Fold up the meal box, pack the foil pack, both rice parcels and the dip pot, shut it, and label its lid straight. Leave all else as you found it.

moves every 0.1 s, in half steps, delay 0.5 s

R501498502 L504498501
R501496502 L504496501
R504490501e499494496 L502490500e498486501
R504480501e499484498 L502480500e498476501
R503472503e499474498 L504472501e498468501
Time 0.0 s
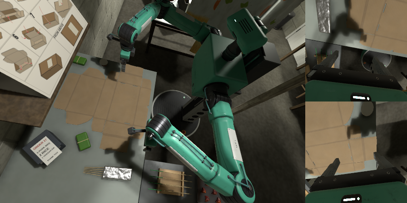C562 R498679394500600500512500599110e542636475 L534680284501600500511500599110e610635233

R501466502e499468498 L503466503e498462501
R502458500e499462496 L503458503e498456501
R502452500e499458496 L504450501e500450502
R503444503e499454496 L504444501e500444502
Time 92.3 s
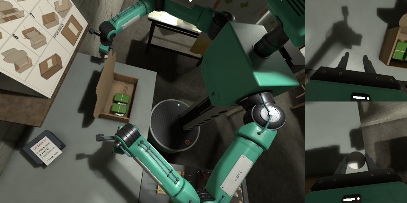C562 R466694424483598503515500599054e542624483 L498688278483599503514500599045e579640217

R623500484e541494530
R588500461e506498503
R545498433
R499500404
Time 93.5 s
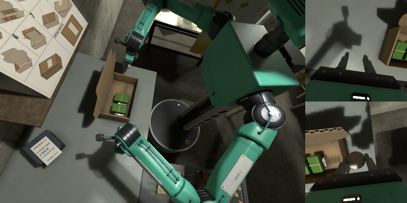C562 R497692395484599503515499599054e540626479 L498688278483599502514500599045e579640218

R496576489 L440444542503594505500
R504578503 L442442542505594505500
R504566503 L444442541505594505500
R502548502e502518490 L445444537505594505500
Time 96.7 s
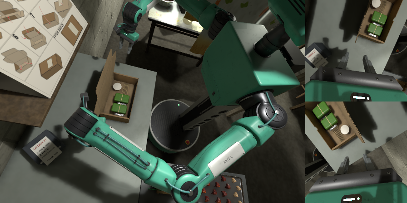C562 R489666413492597476406501535046e555613496 L472665295499597526600500503045e555627238

R499500492 L504498491500498500500 B500500497
R497498481502498500500 L509498481500496500500 B500500493
R495498473502496500500 L513498470500494500500 B500500488
R492498466500494500500 L517498462500494500500 B500500485
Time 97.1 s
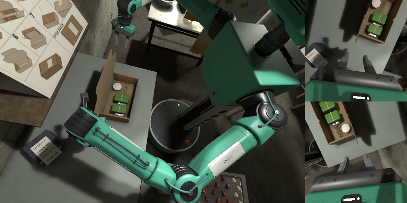C562 R489665414492597476405500532046e556612497 L472665294499597526600500503045e555627238

R490498462500492500500 L519498456500494500500 B500500482
R488498458500492502500 L521498457500492500500 B500500481
R489498458500492502500 L520498456500492500500 B500500481
R490498463500494500500 L519498460500494500500 B500500482
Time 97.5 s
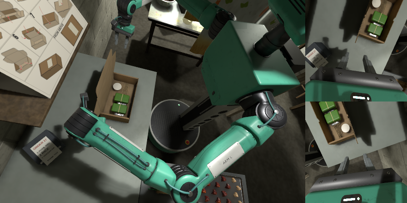C562 R489665414492597476405500532046e555613496 L472665294499597526600500504045e554627237

R493498471500496500500e476496479 L515498467500496500500 B500500485
R496498480500496500500 L510498477500496500500 B500500489
R499498490 L507498487
R500498496
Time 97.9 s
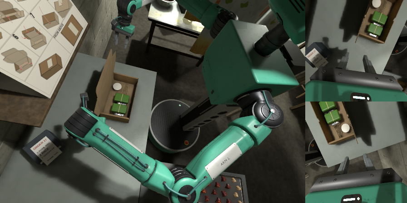C562 R489666414492597476405500531046e556614496 L472665294499597525600500503045e553628235

hold
hold
hold
R478512466500480500497 L489512535500518500500
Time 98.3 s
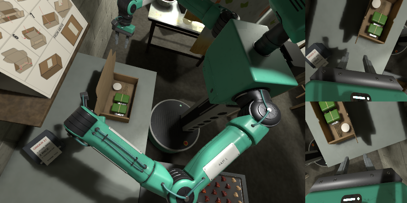C562 R489666414492597476405500532046e557613495 L472665295499597525600500503045e552628234

R459526435500464500494 L479526569500534500495
R461530425500472500500 L484532579500528500500
R481524436500488502460 L499524564500510500460
R499508462 L511508537
R507498486 L511498513
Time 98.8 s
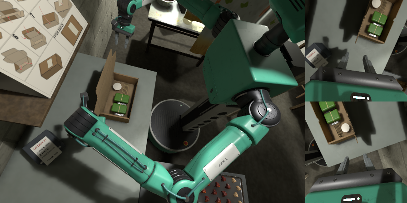C562 R487666412493597475404500527043e555614493 L471666297500597526600500498045e550629237

R504496498
hold
hold
R504498496498506500500 L502498502502496500500
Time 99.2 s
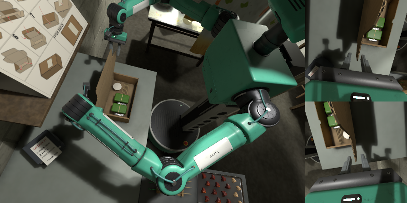C562 R481672399497597475401500513008e545617482 L469672310504597525599499486009e545631246

R515496493498532500500e504492506 L514496503502468500500
R525496488500562500500e507492511 L526496504502438502500e522510470
R529496482500576500500e506498506 L533496508502424502500e524510468
R530496480500578500500e498500498 L533496512502422500500
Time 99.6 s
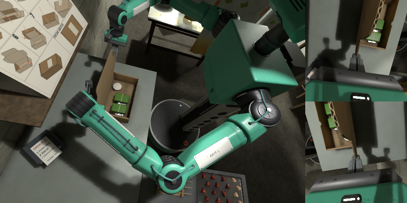C562 R482672399496597475401500514002e545617482 L469672311504597525599500486002e545631246

R526498478498576500500e491498489 L531498516502422500500
R522498474498576500500 L527498520502422500500
R518496471500578500500 L524496522502424500500
R516496469500578498500 L522496526502424500500
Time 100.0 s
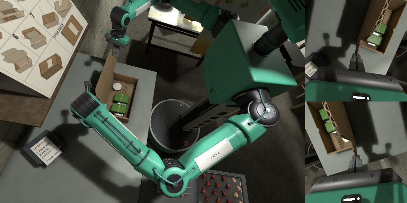C562 R485672398489597477410500543002e547616485 L473672311496597525599500516002e550633240

R512498469498578498500 L518498527502422500500
R508498469498578500500 L516498529502422500500
R502498468500576500500e464504443 L512498531502424500500
R500496470500576500500e464500439 L508496531502424500500
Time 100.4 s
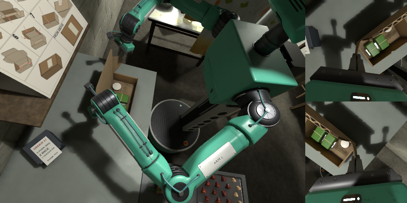C562 R490672393476596489454499589002e545616482 L479672314481597517569501573002e552635237

R496496470500578500500 L504496530500422500500
R494498473500574500500 L500498530500426500500e472508556
R495498484500546500500 L501498518500454500500
R500496496500510500500 L502496504500490502500
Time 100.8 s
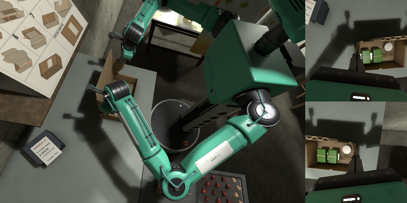C562 R491672387474597501503500600002e538617471 L482672319475597506525500597002e549638243

R507496511500470502500 L507496488500528502500
R513496521500442500528 L508496476500558502528
R512496527500428500500 L504496472500572500500
R510490527500430500532e528484554 L502492470500570500524
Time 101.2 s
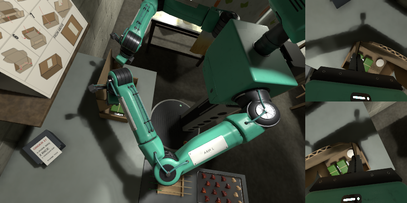C562 R489672381479597515556500583002e532618460 L481672325476597492470500595002e544640253

R512456523500448500500 L506464476500554500500
R513418513500464502503 L509438481502540502503
R506412504500458506500 L501446480505546508500
R496428498497444510500 L490474475509560513500
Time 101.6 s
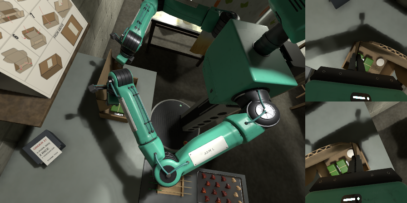C562 R491672384475597508530500595016e536618469 L482671322474597500498500600025e548639246

R484444493495430514500 L478496472515572515500
R477454490495422518503e520490528 L472508472517580517504
R475458490495418520500 L472512472519582519500
R477458490495416520500 L474510472519584521500
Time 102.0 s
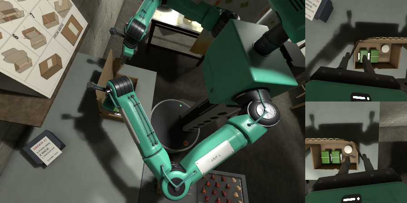C562 R493658388472596496487500599040e540611476 L483662317474596513542499591041e551634238

R481460491495416520500 L478512470517584521500
R481460491495420518500 L478510468517584519504
R479474486493428512500 L480510468519584519500
R475492480492440501500 L482514475517578519500
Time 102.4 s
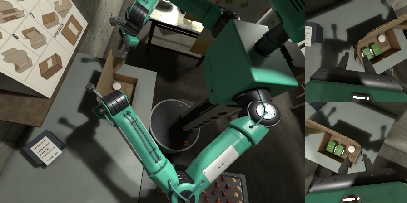C562 R489649386469593479443499582043e545608482 L478663312477591535580497560045e558636231

R476524472495464492500e473518464 L492524501511556515500
R480550466497488486497 L502528530507534509500e477510534
R488558467499498490500 L506520529
R496550470498500496460 L505502510500504504500
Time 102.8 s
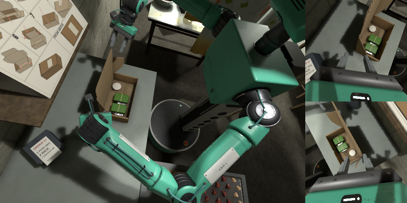C562 R483640383479587456405492529043e546610484 L472665304497580560600508494049e557639233

R503534482500502500460
hold
hold
hold
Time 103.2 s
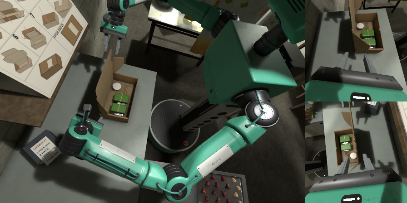C562 R479647378493587451401499514040e540614476 L470671307510576564593516467049e553641239

hold
R504500500500498504500
R512502499504500530500
R522506498508500559500
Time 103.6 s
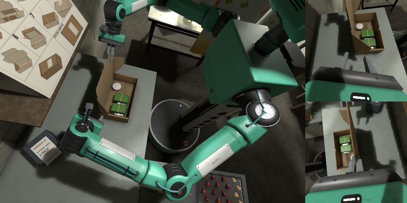C562 R478653374493587451401500515002e540616474 L471671307509577564593517467049e553641239

R530508498511498571500
R530512498511498573500
R526514498511498575500
R524516496511498575500
R523518494511496573500
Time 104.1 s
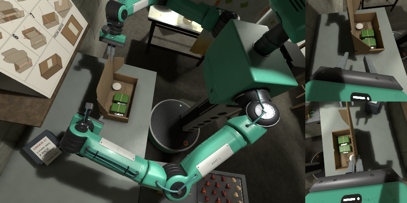C562 R480653374480586453402485515002e543616479 L471671307509577564593517467049e553641239

R520518495511496571500
R518520495509498571500
R516520495509500573500e529588492
R516520495511498573500e529578490
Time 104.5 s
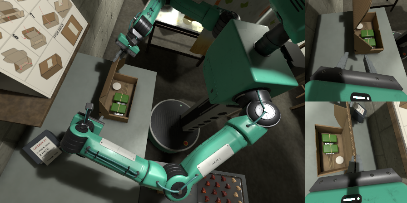C562 R486655374437566459425435511002e548622485 L471671307509577564593517467049e553641239

R514518497511498567524e529570488
R504506498505500520500e508524495
R494490502496500468525
R505468514492500443500 L502498500
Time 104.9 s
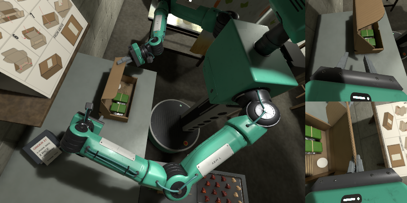C562 R490658373410522463475403504002e554640485 L471671307509577564593517467049e553641239

R528460528492498439505e493412536
R543460545492496439500
R542468561492494441500
R526494580492490443500
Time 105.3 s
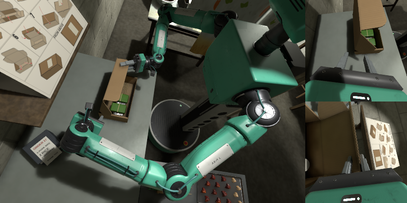C562 R491660373407504463496400501037e556645484 L471671307509577564593517467049e553641239

R505516593492486445504
R493526596490484449500
R492524590489486453500
R483530567489486453500
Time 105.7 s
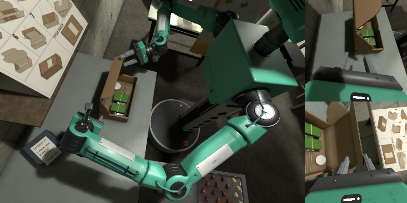C562 R497652382420545460449414506045e560626495 L471671307509577564593517467049e553641239

R469542534490484449500
R452556501490482445500
R442564474490482443500
R454548469491486457500
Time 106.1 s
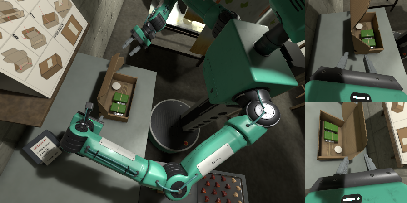C562 R497656399443565450423436505049e576613508 L471671307509577564593517467049e553641239

R481522481495494480500
L506494500500500500500
L508494501
hold
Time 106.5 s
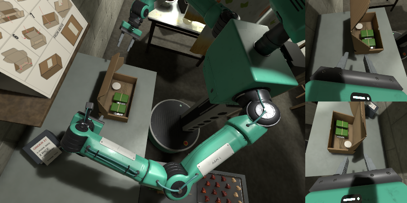C562 R489666405477576439405470498049e564616501 L471671307509577564593517467049e553641239

hold
hold
R500500498 L500500500
R500500498 L500500500
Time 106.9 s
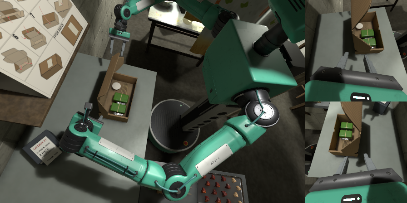C562 R484671402491577436402484494049e560618497 L471671307509577564593517467049e553641239

hold
hold
R502498478e483494487 L507498521
R499496456 L511496543
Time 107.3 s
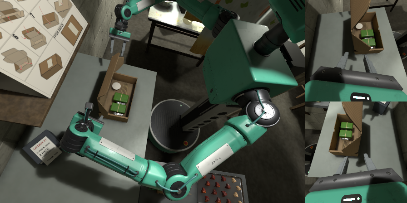C562 R484671401491577436402484494049e560618497 L471671307509577564593517467049e553641240

R500496450 L514498551
R501498454 L513498547
R503498458 L515498543
R505498462 L517498539
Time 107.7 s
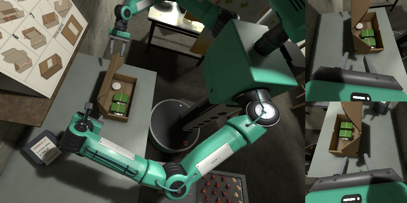C562 R484671401491577436402483495049e558618496 L470671307509577564593517467049e552641240

R507498462 L517498535
R508498467 L516498531
R506498478 L511498521
hold
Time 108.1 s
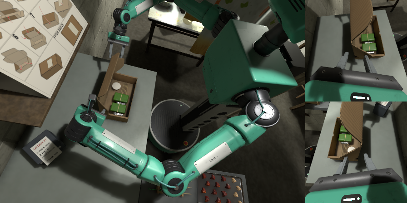C562 R483671391491577436402484494049e553618491 L473671318509577563593517467050e551643243

hold
hold
R523506494501490508500 L522506498501510508500
R539512489503482516500e508502507 L540512497503520516500e520510479
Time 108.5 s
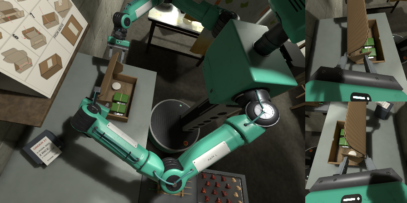C562 R484671384491577437402484494050e550618488 L476671325509577563593517466050e551645244

R541516489502474522500e506506504 L542516499505526520500
R531516488502470524500e502510500 L532516502504528524500
R525520490504468526500 L526520504504532526500
R523522490504468526500 L524522504504532526500
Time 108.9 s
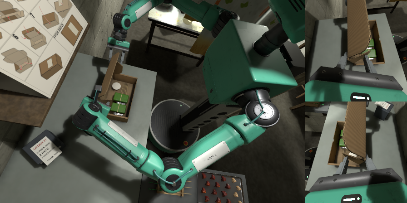C562 R484671383491577437402483494050e551618488 L476671325509577563592517466050e552645243

R525524490504468524500 L526524504502532524500
R525528490504470524500 L526526502502530524500
R531534490503478518500 L530534500503522518500
R532536498501486510500 L532536496501514510500
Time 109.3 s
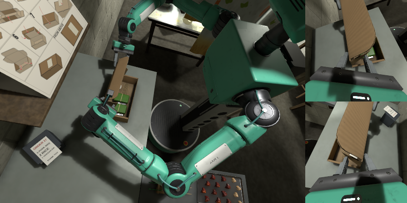C562 R492675381490577436411465472050e552619490 L484675325509577564577535447050e556648239

R517510537502494504500 L522524498
R501480574504502498509e535480537
R495460572517518483500 L506502502500500500500
R503456544532532468519
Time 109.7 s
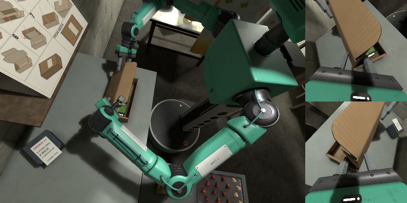C562 R496680380490577436424453455050e554623490 L489680326509577564559547435050e561652237

R509454519543544459500 L502500498
R514452507550550451512
R516450503552554450500
R516446503552554450510e435436425
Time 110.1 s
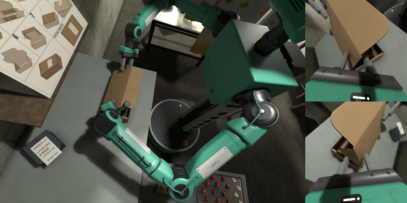C562 R499681389491578438425454452059e559619496 L492684325509576564555549433050e563654236

R516448497549550453500e438440417
R515452483545544459500
R506470448530528472500
R494490413513512489500
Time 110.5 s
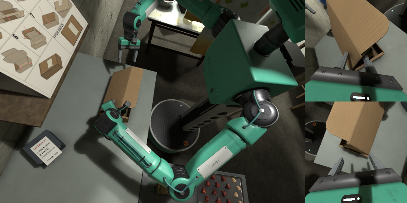C562 R501671393503594467404493472084e549607487 L492684325510576564555550433051e563654236

R492506393e453504404
R492512389500502500500e457506401
R494516389e463514401
R495518397e471514406
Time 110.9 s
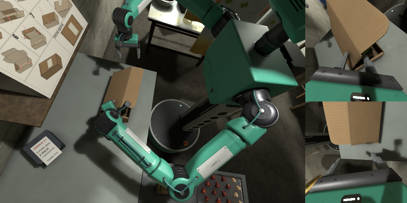C562 R503661391527596494404528510094e537598470 L492684325510576564555549433050e563654236

R498512438e482514439
R499502480e494504475
Re498504496
hold
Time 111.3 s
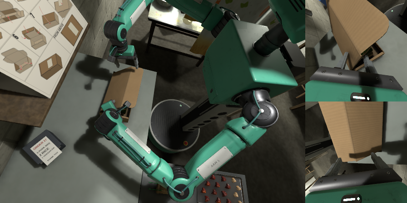C562 R501663368530595496406530514094e528599449 L492684325510576564555549433051e563653236

hold
hold
hold
hold
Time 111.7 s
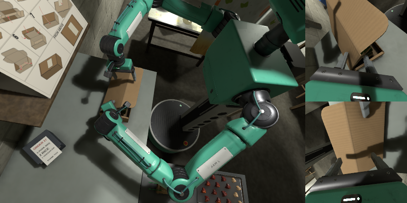C562 R500665357530595496406530514094e526600442 L492684325509576564555550433050e563654236

R504496504
hold
R504496504
hold
hold
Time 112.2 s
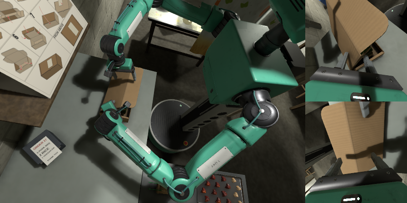C562 R500665357530595496406530514094e526600442 L492684325509576564555549433050e563653236

R513520489
R524542478500500502494
R526548480502500504500
R521540489501500508494 L500498498498500500496
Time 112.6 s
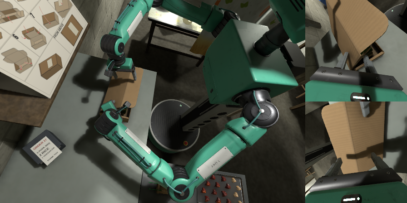C562 R501665358530595495406530514094e526600443 L492684325509576564555549433050e563653236

R518538497501500508500e498508494 L484486475496496498500
R516540499501502514489 L463474453494488494484
R510540499505502538500 L442486472485468483500
R504538502510500561500 L431508507474448472483
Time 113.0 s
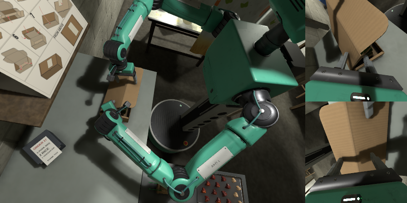C562 R504673354528596496405528514082e525603441 L492685325510576564555549433049e563653236

R500522504507498547500 L426522531468436466500
L425524535466432465486
R498500502 L431528539468436468500e436470588
L445534546474444472500e441474592
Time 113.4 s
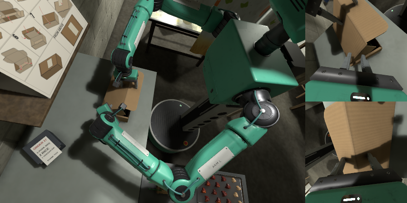C562 R507680353514599498402514516072e525603441 L485682318508579560565542437031e560650237

L471548562483466483500
L497558574492486493500
L511558567496496500500
R500500502500500504492 L516548551
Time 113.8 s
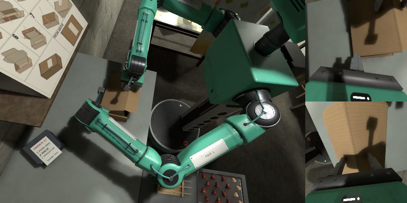C562 R507683353493600501401493515071e525600440 L469687325505590544595510469000e546644253

R498506502503500518500 L520536534
R496512502506500532483 L523524520
R496514502507500539500 L516512507
R492512501507500541473e496486470
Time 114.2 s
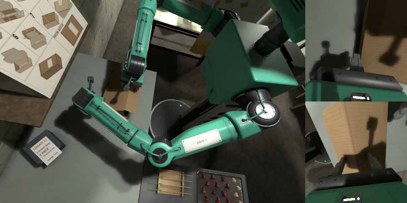C562 R507683353494600501401494515071e525600440 L466699339507593537599499484000e541646267

R488510503505500542500e496490466
R486508503505500540493
R496512502504502528500
R502514502503502518500
